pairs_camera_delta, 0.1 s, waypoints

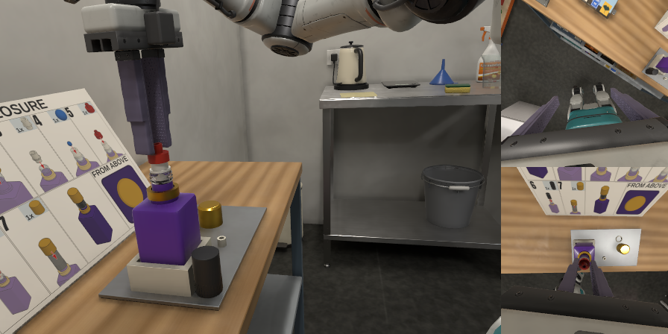R -130 -34 509, 6 95 30, 39 -30 87, 28. L 80 -78 39, 6 95 30, -44 -24 86, 128. Base. Camera 326, -6 -95 -30

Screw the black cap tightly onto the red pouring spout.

R: position x=+0 y=-4 z=-2 rotation rx=-0.1 ry=+0.1 rz=-0.2 | L: position x=+0 y=+0 z=+0 | base forward=+0 left=+0 turn_left=+0.0
